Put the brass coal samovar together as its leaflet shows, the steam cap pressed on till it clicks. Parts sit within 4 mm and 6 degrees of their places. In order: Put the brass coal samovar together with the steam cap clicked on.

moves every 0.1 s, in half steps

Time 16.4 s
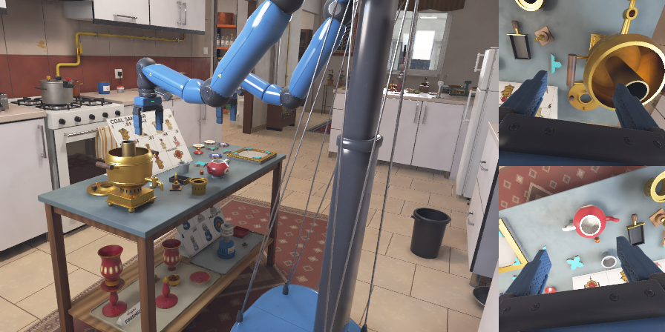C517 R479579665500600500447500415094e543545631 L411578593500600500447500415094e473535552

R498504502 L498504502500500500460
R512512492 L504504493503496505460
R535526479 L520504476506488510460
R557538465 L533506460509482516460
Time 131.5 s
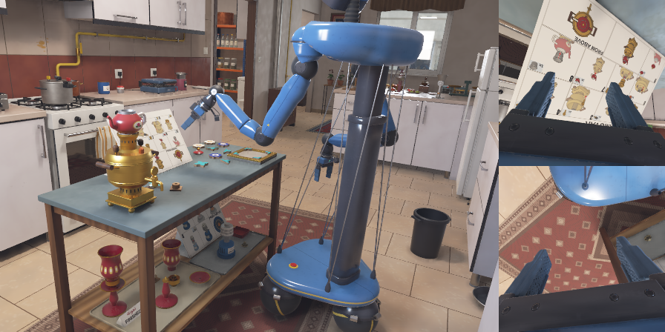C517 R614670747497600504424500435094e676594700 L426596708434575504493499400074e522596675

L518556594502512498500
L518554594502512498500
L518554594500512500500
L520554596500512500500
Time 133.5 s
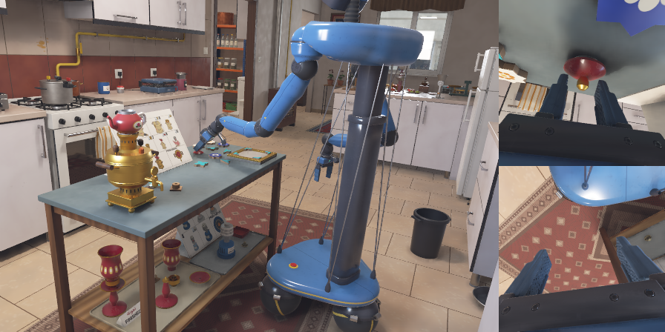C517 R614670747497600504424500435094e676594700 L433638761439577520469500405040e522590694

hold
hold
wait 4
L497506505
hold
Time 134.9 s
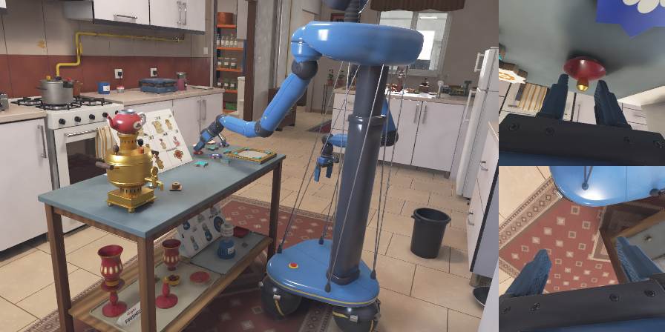C517 R614670747497600504424500435094e676594700 L433638761439577520469500405031e522590694

hold
hold
hold
L497508503
L497496503
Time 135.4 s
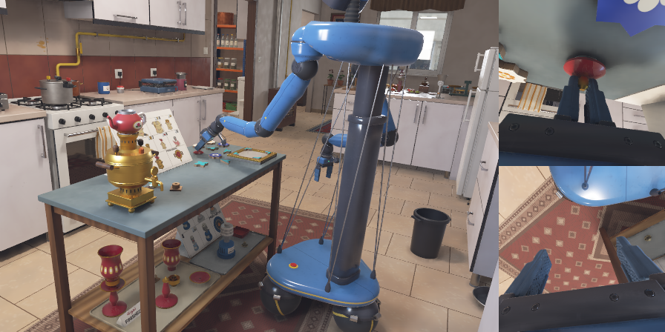C517 R614670747497600504424500435094e676594700 L433638761439577520469500405014e522590694

L498476502500496500500
L492452488500490502500
L489436465500484502500
L486430444500482500500
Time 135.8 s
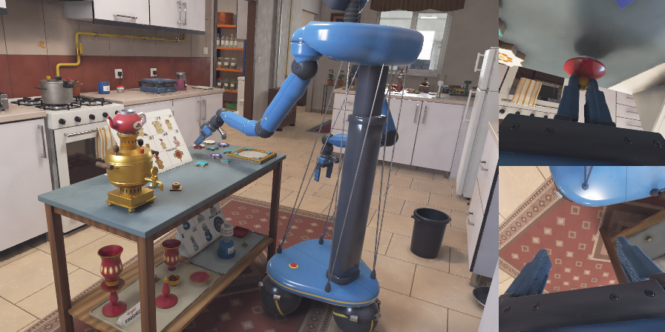C517 R614670747497600504424500435094e676594700 L433627757437576516476500403014e523591693

L485434429500484500500
L482440422500486500500
L481442420498490500500
L481446418498492500500
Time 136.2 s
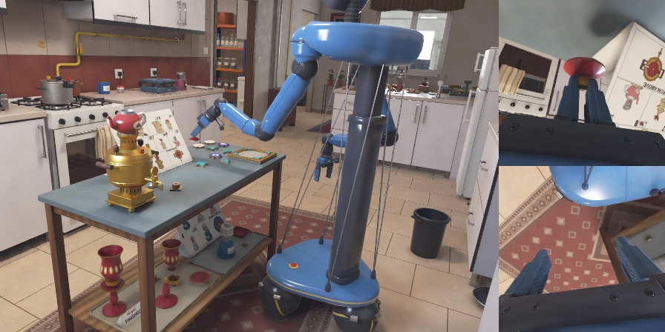C517 R614670747497600504424500435094e675594700 L430612739436576510485500401014e523593687

L481448416498492500500
L480448416500494500500
L480450414500494500500
L480450414498494500500
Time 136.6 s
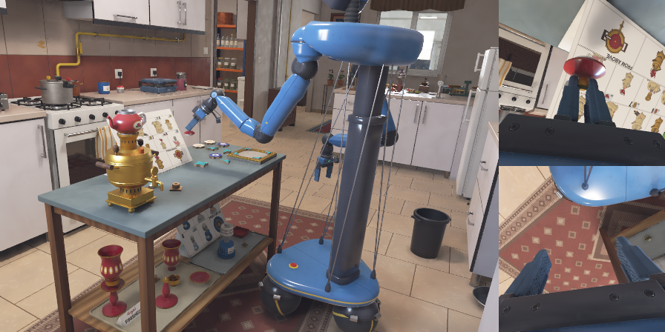C517 R614670747497600504424500435094e675594700 L426600720436576507490501400014e521594681

L480450416498496500500
L480450416500496500500
L478450415500496500500
L478450415498496500500
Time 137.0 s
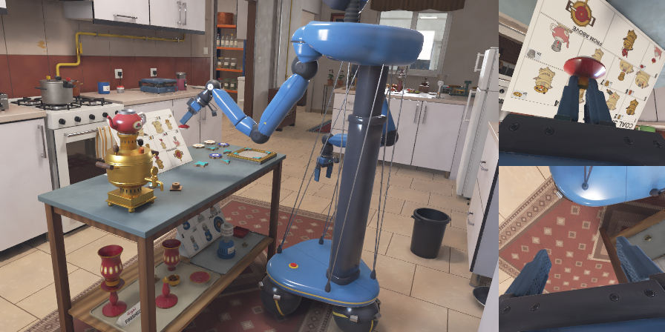C517 R614670747497600504424500435094e675594700 L422588701436576505493501400014e516593675

L477448417
L477448419500496498500
L475446419
L474442421500496500500
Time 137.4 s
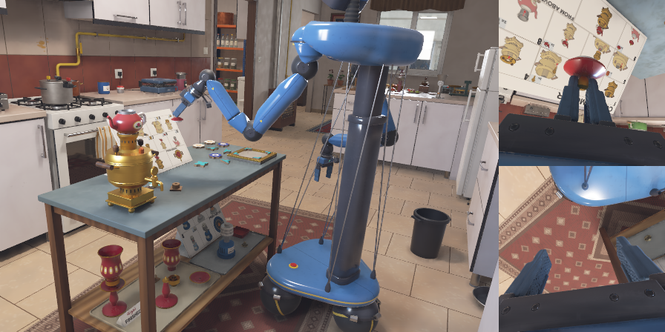C517 R614670747497600504424500435094e676594700 L417575682436577503495501400014e507589669

L472440422500494502500
L470440424498494502500
L470444422498494500500
L471450418500492500500
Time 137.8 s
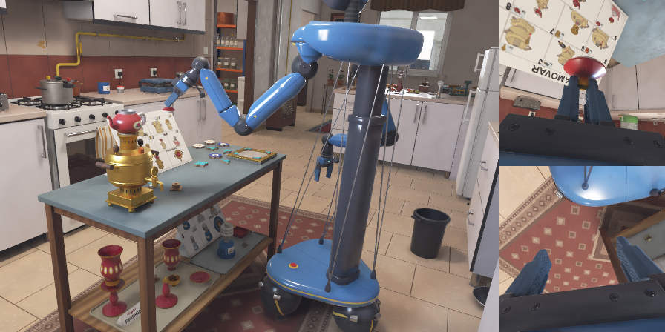C517 R614670747497600504424500435094e676594700 L411562664436576500499500400014e496581663

L470456414500490502500
L473462410500488502500
L474468404500488502500
L476474403500488502500
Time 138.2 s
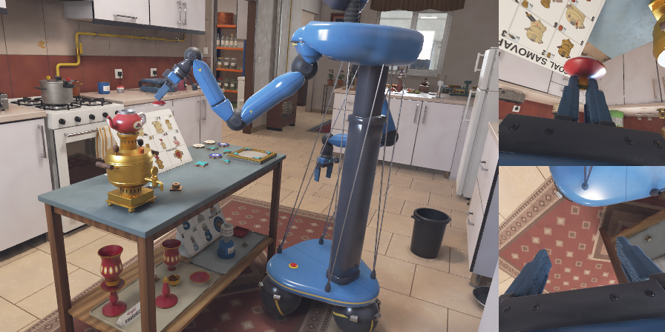C517 R614670747497600504424500435094e676594700 L406553646435576496507500400014e489574653

L479478401500488502500
L481480402500488502500
L481482402500490502500
L481484400500488502500
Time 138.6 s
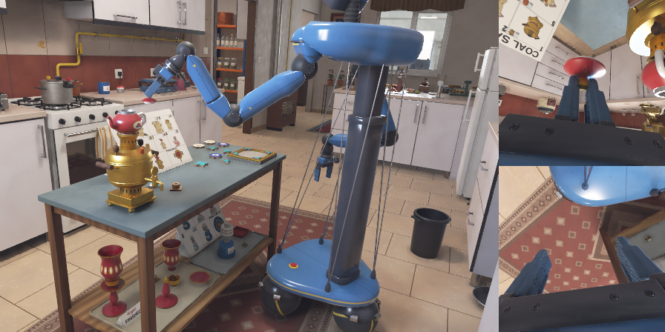C517 R614670747497600504424500435094e676594700 L401547621435575490516500401014e485567641

L481486398500488502500
L483486400500488502500
L483488400500488502500
L483490400500486500500
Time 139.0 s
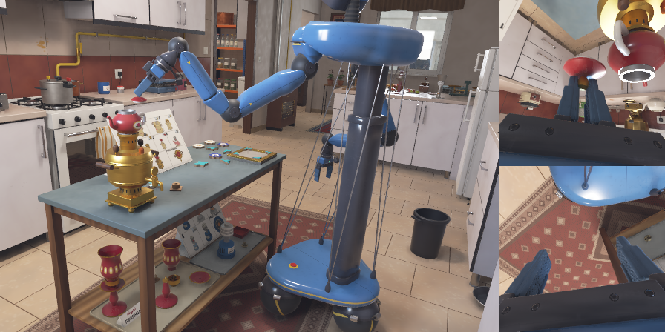C517 R614670747497600504424500435094e675594700 L398544601435575484524500403014e484560630

L483492398500486500500
L485498409500486498500
L490506426501486496500
L492508451501490496500
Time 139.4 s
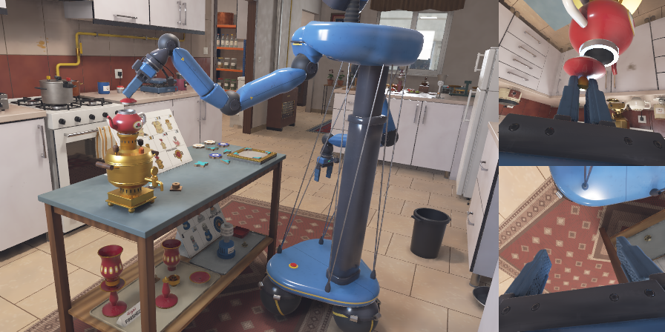C517 R614670747497600504424500435094e675594700 L395543577439576478535501406014e483551621

L496506481
L498502500498498500500
hold
hold
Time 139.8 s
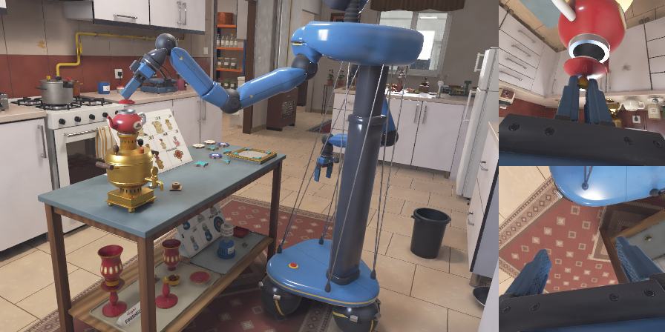C517 R614670747497600504424500435094e675594700 L394544575440576476537500407014e483550620

L498506502
L498510500
L500512500502500500500
L500512502
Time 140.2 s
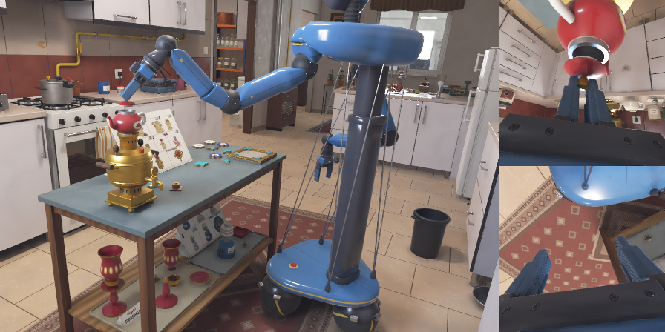C517 R614670747497600504424500435094e676594700 L395545574440577477537501407014e483551620

L500510502
L498510500
L498512500
L498514502
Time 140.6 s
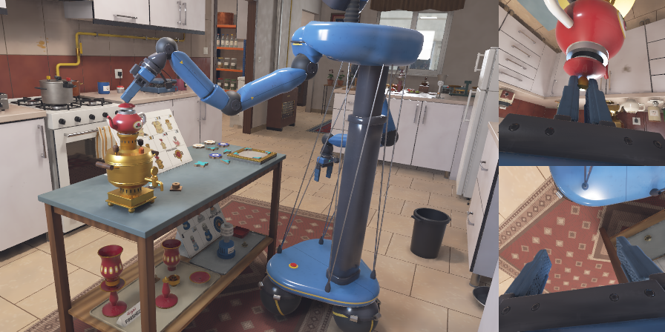C517 R614670747497600504424500435094e676594700 L395547574440577477537501407014e484552620

L498512502500498500500
L500512502
L500512502
L498512502
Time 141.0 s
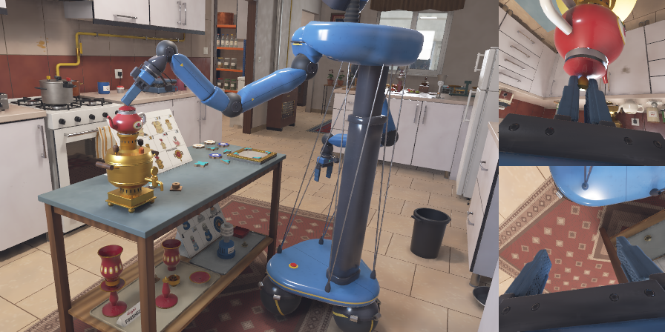C517 R614670747497600504424500435094e676594700 L395549574440577476538501407014e484554620

L498510502
hold
hold
L498504502500500498520
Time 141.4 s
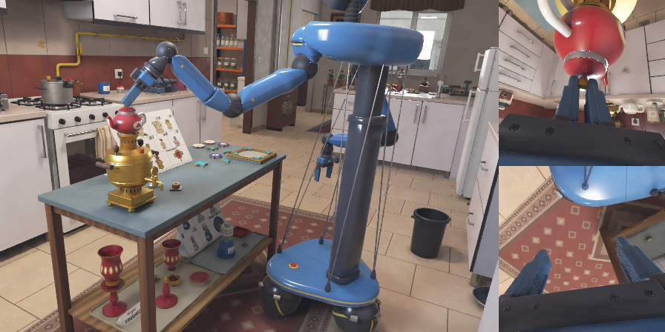C517 R614670747497600504424500435094e675594700 L395550574440576476538501407014e485554620

hold
hold
hold
hold
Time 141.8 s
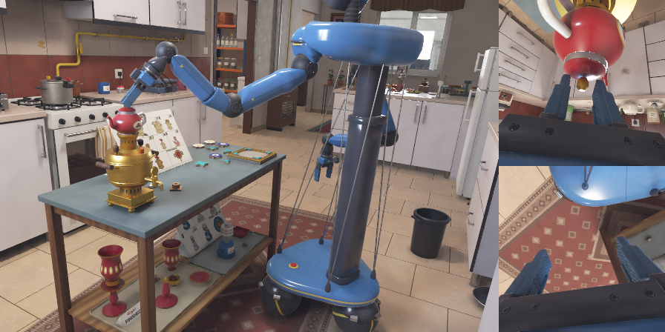C517 R614670747497600504424500435094e676594700 L395550574441577476538501407033e484554620

hold
L500492502
L505476505
L516460512499500504500
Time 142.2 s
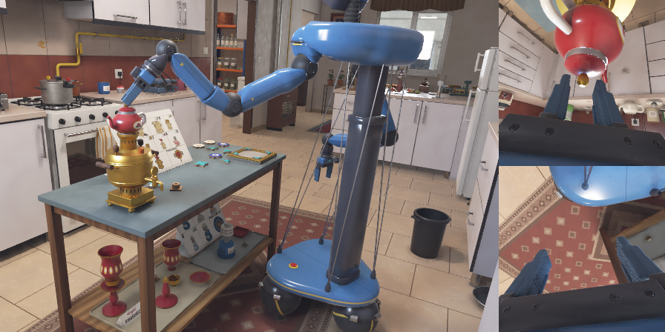C517 R614670747497600504424500435094e676594700 L395548574441577476538501407034e484553620

L528452522496500507500
L543456536496500509500
L558462552495500511500
L561474556495500513500
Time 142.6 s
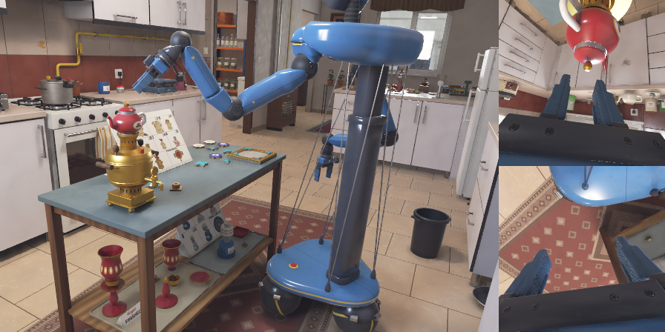C517 R614670747497600504424500435094e676594700 L405537582435571474538501407034e486559622

L552484550493500515500
L534492534494500511500
L513500517
L499504504
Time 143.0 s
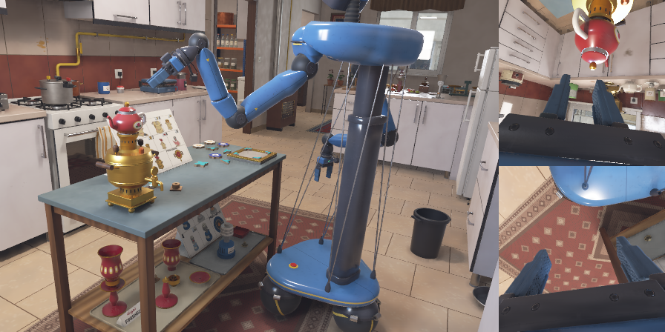C517 R614670747497600504424500435094e676594700 L414534589429565471538500407034e490566626

L496504499500500500500
hold
hold
hold
hold
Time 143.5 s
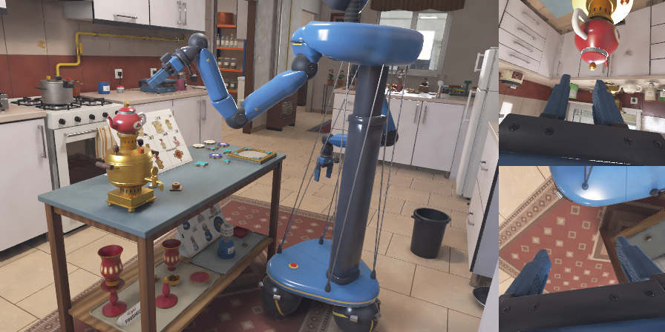C517 R614670747497600504424500435094e675594700 L414534589429564471538500407034e490566626

L498500502
hold
hold
hold
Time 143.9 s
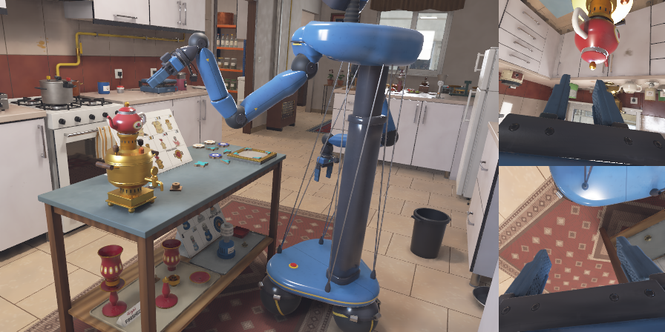C517 R614670747497600504424500435094e675594700 L414534589429565471538500407034e489566626

hold
hold
hold
hold
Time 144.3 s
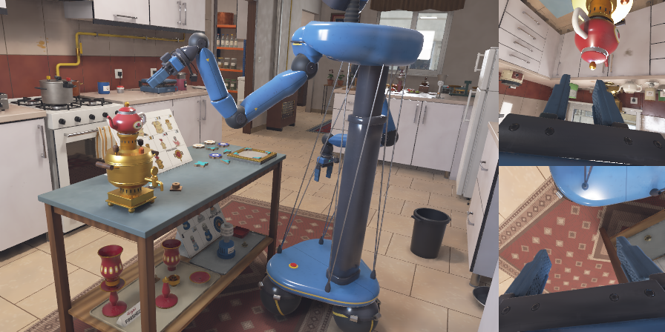C517 R614670747497600504424500435094e676594700 L414534589429565471538500407034e489566626

hold
hold
hold
hold
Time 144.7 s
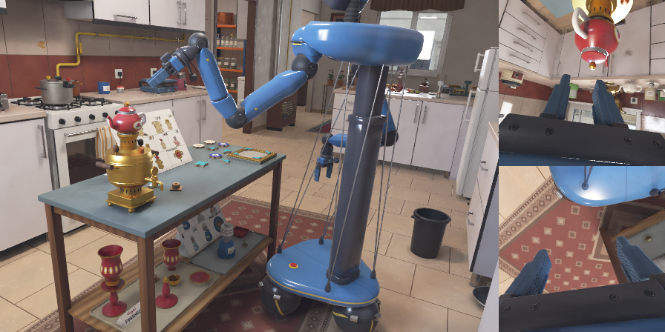C517 R614670747497600504424500435094e676594700 L414534589429565471538500407034e489566626

done
